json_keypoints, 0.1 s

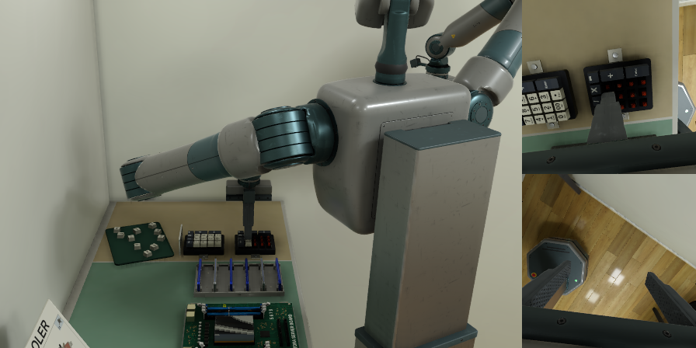R 391 -457 323, 0 0 -100, 0 -100 0, 128. L 502 94 47, 1 0 -100, -41 -91 0, 0. Base. Camera -914 805 889, 82 -43 -38, -46 -89 2
{"right": {"points": [391.5, -457.0, 443.0, 391.4, -382.7, 323.2, 391.5, -530.7, 322.8]}, "left": {"points": [500.9, 93.6, 167.2, 497.5, 84.5, 47.1, 505.7, 102.7, 47.2]}, "base": [0.0, 0.0, 0.000]}

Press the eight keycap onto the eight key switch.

{"right": {"points": [392.3, -457.0, 442.5, 392.1, -382.7, 322.7, 392.2, -530.7, 322.4]}, "left": {"points": [500.3, 94.0, 143.2, 496.6, 84.8, 23.2, 504.7, 103.0, 23.2]}, "base": [-0.1, -0.1, 0.000]}
